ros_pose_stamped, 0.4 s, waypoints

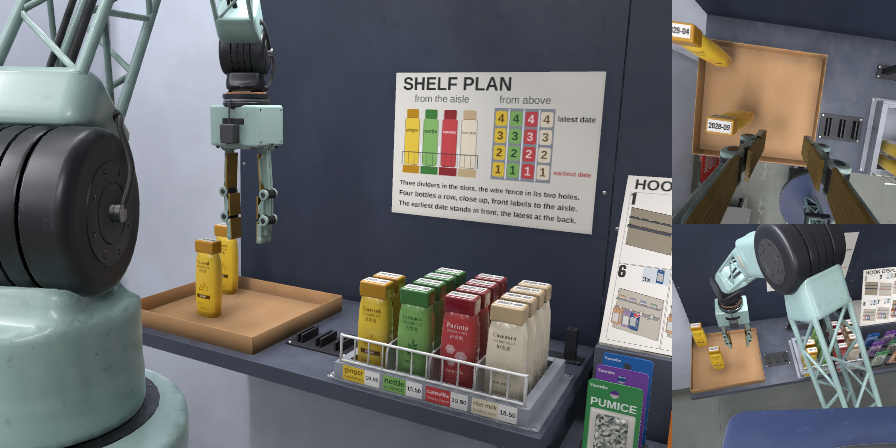R 710 312 203, 0 -2 -100, -2 -100 2, 62. Base. Camera -309 -500 453, 84 51 -18, 52 -86 2
pose: {position: {x: 0.7101, y: 0.3119, z: 0.2034}, orientation: {x: 1.000, y: -0.008, z: -0.001, w: 0.009}}
gripper: {position: 0.0618}
base: {forward: 0.0000, left: 0.0000, turn_left: 0.000}

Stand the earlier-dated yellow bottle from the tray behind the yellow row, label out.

pose: {position: {x: 0.7198, y: 0.4276, z: 0.1986}, orientation: {x: 1.000, y: -0.007, z: 0.001, w: 0.000}}
base: {forward: -0.0001, left: 0.0000, turn_left: 0.000}
